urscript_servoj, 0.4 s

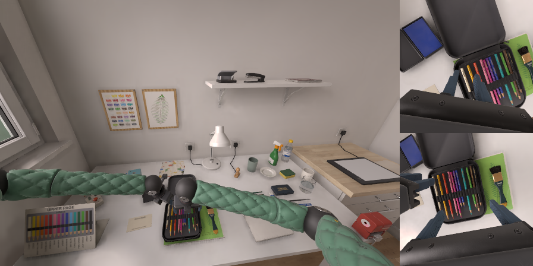R joints 58 18 -80 115 45 -97 75, 601 139 153, 27 7 -96, 25 -97 0, 104. L joints 78 61 -106 120 53 -54 53, 676 271 95, 34 -15 -93, -32 -95 4, 34. Torso joints 740. Base. Camera 154 17 791, 89 13 -43, 14 -99 0
servoj([1.0124, 0.3094, -1.4021, 2.0089, 0.7938, -1.6985, 1.3024]) # right
rq_move(14) # right
servoj([1.3539, 1.0654, -1.8508, 2.0874, 0.9326, -0.9403, 0.9197]) # left
rq_move(177) # left
set_torso([0.740])
set_base([0.000, 0.000, 0.0000])

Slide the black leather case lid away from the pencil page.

servoj([1.0011, 0.2624, -1.4175, 2.0566, 0.7806, -1.7590, 1.3747]) # right
servoj([1.4476, 0.8986, -1.8564, 1.7510, 1.4431, -0.9747, 0.1631]) # left
set_base([0.000, 0.000, -0.0002])
